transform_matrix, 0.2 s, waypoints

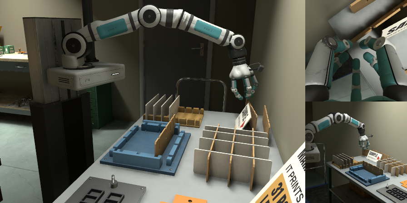R 734 401 101, 26 1 -97, -90 -37 -25, 32, tips 0 -25 146, 23 -8 147, 14 20 147, -14 19 147, -23 -7 147. Base. Camera 1022 -809 416, -53 80 -28, 83 56 0
matrix: 0.358 -0.896 0.262 0.734 -0.930 -0.368 0.011 0.401 0.086 -0.247 -0.965 0.101; gripper: 0.032; thumb: 0.000 -0.025 0.146; index: 0.023 -0.008 0.147; middle: 0.014 0.020 0.147; ring: -0.014 0.019 0.147; little: -0.023 -0.007 0.147
base: 0.000 0.000 0.000

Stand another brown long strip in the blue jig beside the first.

matrix: 0.324 -0.904 0.280 0.749 -0.942 -0.336 0.003 0.401 0.091 -0.264 -0.960 0.099; gripper: 0.043; thumb: 0.000 -0.029 0.146; index: 0.028 -0.010 0.147; middle: 0.018 0.025 0.147; ring: -0.018 0.024 0.147; little: -0.028 -0.009 0.147
